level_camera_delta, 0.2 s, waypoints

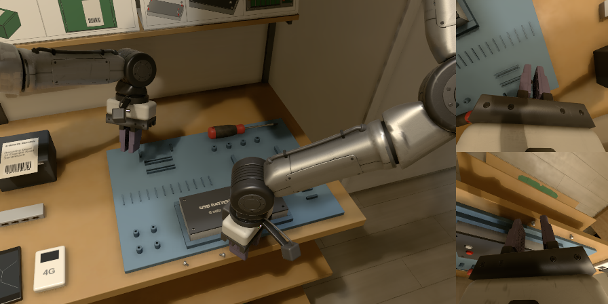R 61 645 409, 0 100 0, -58 0 -81, 30. L -195 588 622, -9 91 -41, -97 1 23, 8. Base. Camera 688, 3 69 72, 100 -4 0

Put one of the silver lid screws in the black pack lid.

R500500500 L528501472478459501492 B500500500
